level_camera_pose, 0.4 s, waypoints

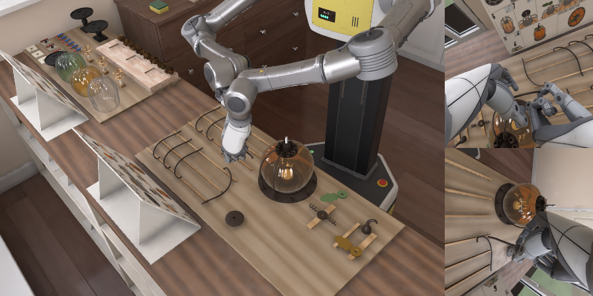R -69 955 1018, -38 75 -54, 92 29 -25, 0, tips 18 43 122, 19 58 124, 7 48 69, -11 46 62. L -38 933 977, 27 82 51, 51 -57 65, 25, tips 15 -22 122, 17 -79 124, 6 -47 80, -11 -43 71. Base. Camera 1903, -7 69 72, 99 10 0
R483739504462575446592529475000t500500500i500500500m500500500r500500500 L490733494527582551551443565025t500500500i500500500m500500500r500500500 B500500500

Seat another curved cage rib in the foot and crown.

Rt498505499i501494496 L488725489527582551551443565025t501500500i500501500
